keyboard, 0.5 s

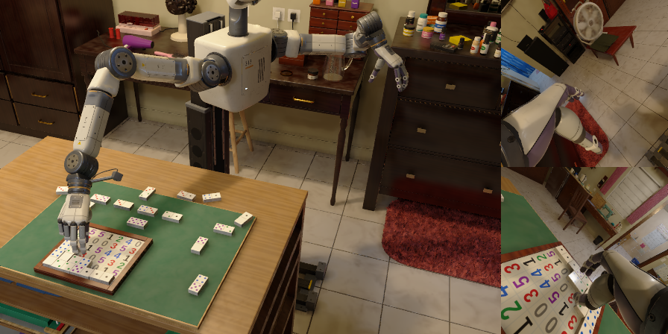R -448 917 997, -3 97 -24, 8 -24 -97, 43, tips 15 18 125, 23 76 125, 6 76 125, -10 41 66, -21 39 60. L 507 704 1638, 0 100 0, -80 0 60, 96, tips 15 12 123, 21 -106 124, 4 -106 125, -13 -107 122, -28 -104 102. Base. Camera 1814, 1 55 84, 100 -2 0

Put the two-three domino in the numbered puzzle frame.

R> d20 r7 w53 q41 j7 x1
